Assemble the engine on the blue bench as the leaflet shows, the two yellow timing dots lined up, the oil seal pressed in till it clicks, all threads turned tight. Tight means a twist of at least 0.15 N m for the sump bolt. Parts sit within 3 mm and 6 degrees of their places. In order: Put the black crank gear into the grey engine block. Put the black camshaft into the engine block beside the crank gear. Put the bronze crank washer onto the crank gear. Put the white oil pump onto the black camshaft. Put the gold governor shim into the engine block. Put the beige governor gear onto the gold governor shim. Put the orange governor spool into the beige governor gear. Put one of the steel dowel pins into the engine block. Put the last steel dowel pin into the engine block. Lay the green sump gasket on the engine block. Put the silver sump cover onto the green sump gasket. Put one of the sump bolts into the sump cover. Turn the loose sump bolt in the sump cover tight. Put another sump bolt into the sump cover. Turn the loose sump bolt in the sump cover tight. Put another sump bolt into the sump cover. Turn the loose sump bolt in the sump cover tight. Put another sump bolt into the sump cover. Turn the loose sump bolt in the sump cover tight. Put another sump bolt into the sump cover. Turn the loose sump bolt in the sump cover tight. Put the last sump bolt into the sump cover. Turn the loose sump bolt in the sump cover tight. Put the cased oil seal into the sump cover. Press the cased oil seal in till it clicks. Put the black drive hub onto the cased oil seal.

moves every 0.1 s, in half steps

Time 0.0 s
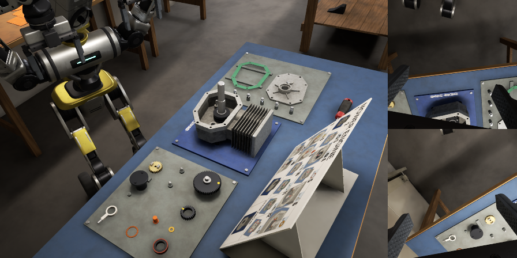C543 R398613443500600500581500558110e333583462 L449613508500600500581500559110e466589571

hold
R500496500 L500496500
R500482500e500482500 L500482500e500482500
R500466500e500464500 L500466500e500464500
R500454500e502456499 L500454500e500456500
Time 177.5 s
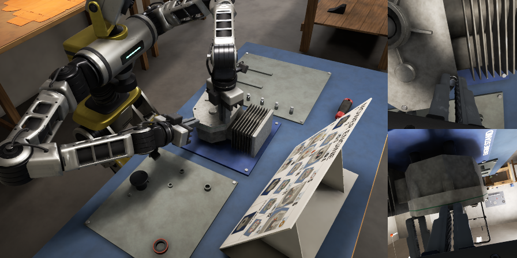C543 R488661434561537569425500566005e388626370 L510660431500600500552500414009e511596503

L502500499500578500500
L502500499500602500500
L502500499500616500500
L502500499500620500500
L502500499500618500500
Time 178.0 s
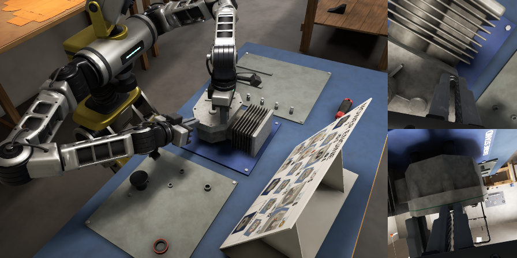C543 R488661434561537569425500566005e388626370 L510660431500600500462500408009e513600503

L502500499500618500500
L502500499500618500500
L502500499500618500500
L502500499498618501500e505508503
L502500499501620502500
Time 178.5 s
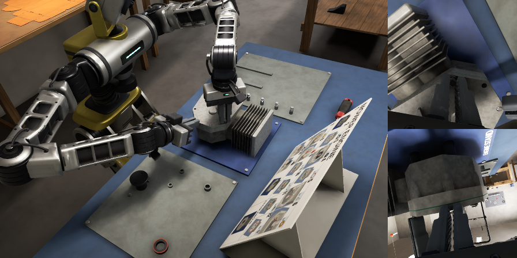C543 R488661434561537569425500566005e389626370 L510660431500600500400500493009e515605503

L502500499500620500500
L502500499498618501500
L502500499498618501500
L502500499500618500500
L502500499500618500500
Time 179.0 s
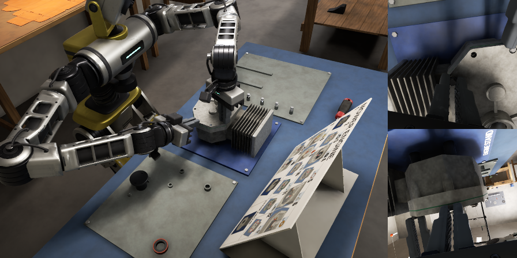C543 R488661434561537569425500566005e389626370 L510660431500600500450500586009e516608503

L502500499500618500500
L502500499500620500500
L502500499500620500500
L502500499500610500500
L502500499498592501500
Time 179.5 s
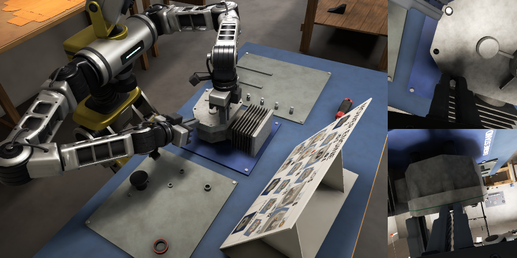C543 R488661434561537569425500566005e389626370 L510660431500600500553500585009e517611503

L502500499498574501500
L502500499500562500500
L502500499500552500500
L502500499500544500500
L502500499500538500500
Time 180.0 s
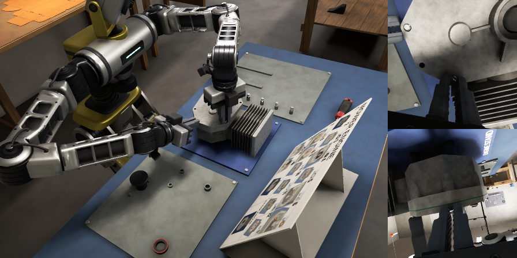C543 R488661434561537569425500566005e389626370 L510660431499600500589500545009e517613503

L502500499499536498500
L502500499499534498500
L502500499500532500500
L501500502500530500500
L501500502500528500500
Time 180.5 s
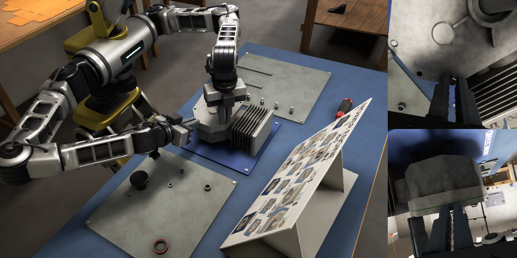C543 R488661434561537570425500566005e389626370 L510660431500600500599500517009e517613502

L501500502500522500500
L502500501500512500500
hold
hold
L502500501500500500514
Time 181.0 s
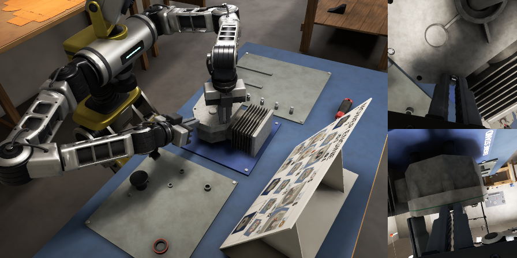C543 R488661434561537570425500566005e389626370 L510660431500600500600500506010e517614502

hold
hold
L500500500
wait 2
L501498502500498500500
L502486506500492500500
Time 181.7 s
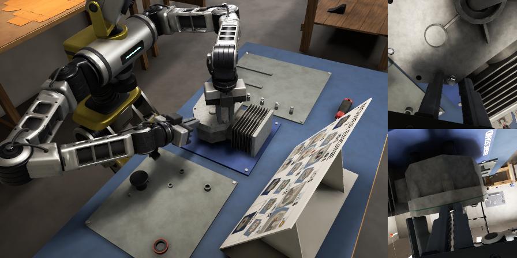C543 R488661434561537570425500566005e389626370 L510659431500600500600500508024e517613503

L506474513500480500500e503482512
L515480531500454500500e513480532
L523494548500430500500
L530502558500414500500
L529502563500406500500
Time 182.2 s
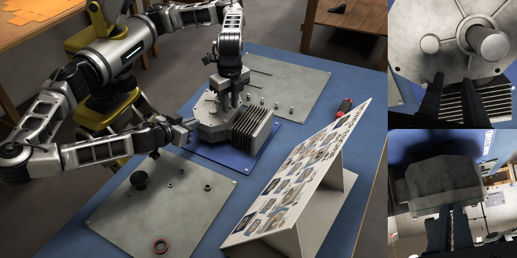C543 R488661434561537570425500566005e388626370 L515656442500600500579500561024e521610512

L529504563500404500500
L529506563501404502500
L530506565501402502500
L530506565500402500500e512494567
L530506565500404500500e507490564
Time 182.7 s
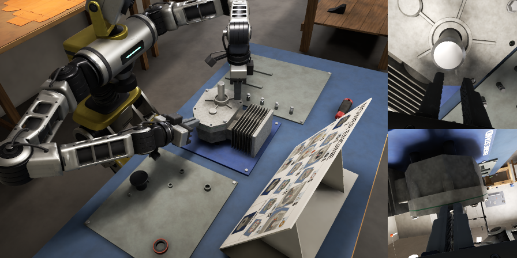C543 R488661434561537570425500566005e388626370 L523658460500600499501500600024e526609530

L529504563500404500500
L531504562500402500500
L532504564500402500500
L530508565501404502500
L529512563501404502500
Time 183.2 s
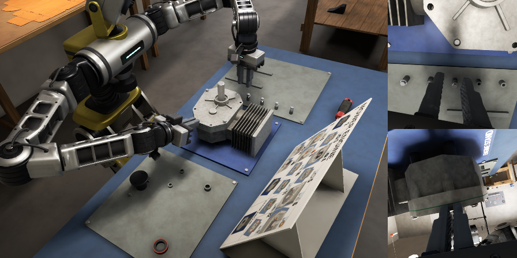C543 R488661434561537570425500566005e388626370 L531659477500600499421500562024e526609548

L529522561500406500500e492502556
L528534557500414500500
L520548542500436500500
L511556526500460500500
L505552511500480500500
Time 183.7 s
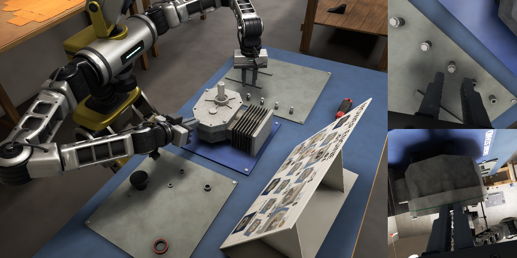C543 R488661434561537570425500566005e388626370 L536671488500600499400500506024e525613560

L503542505
L501524502
hold
hold
hold
L501512498
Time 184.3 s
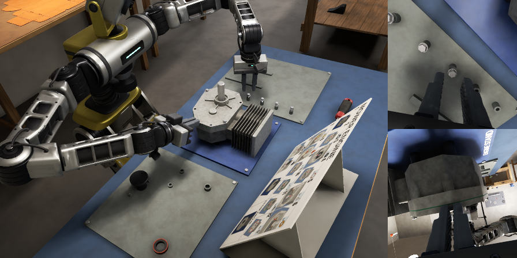C543 R488661434561537570425500566005e389626370 L536675488500600499400500505024e525615560

L501524496502500501500
L501528498
L500522500
L501512502
hold
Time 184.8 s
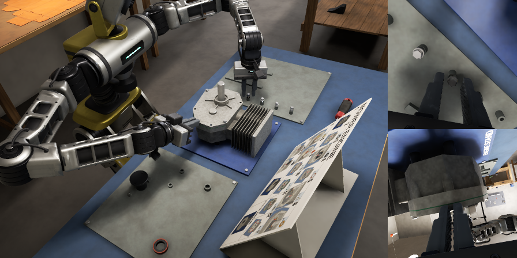C543 R488661434561537570425500566005e388626370 L536680488500600501400500505024e526617559

hold
L500500500500500500476
hold
hold
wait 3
L502496499
